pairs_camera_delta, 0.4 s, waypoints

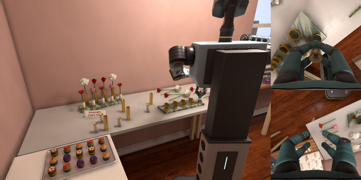R 875 -197 1324, 3 94 35, -100 2 4, 32, tips 19 -24 131, 19 24 131, -19 24 131, -19 -24 131. L 560 48 1384, 1 94 35, 90 15 -42, 0, tips 20 2 129, 19 -4 130, -19 -3 130, -19 3 129. Base. Camera 1442, -3 -94 -35

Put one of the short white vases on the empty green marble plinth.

R: position x=+1 y=+0 z=+0 thumb thumb_x=+0 thumb_y=+1 thumb_z=+0 index index_x=+0 index_y=+0 index_z=+0 middle middle_x=+0 middle_y=+0 middle_z=+0 ring ring_x=+0 ring_y=+0 ring_z=+0 | L: position x=+7 y=+13 z=+15 rotation rx=+0.7 ry=-0.2 rz=+0.5 thumb thumb_x=-1 thumb_y=-6 thumb_z=-3 index index_x=+0 index_y=+11 index_z=-5 middle middle_x=+0 middle_y=+10 middle_z=-5 ring ring_x=+0 ring_y=-10 ring_z=-5 | base forward=+0 left=+0 turn_left=+0.0
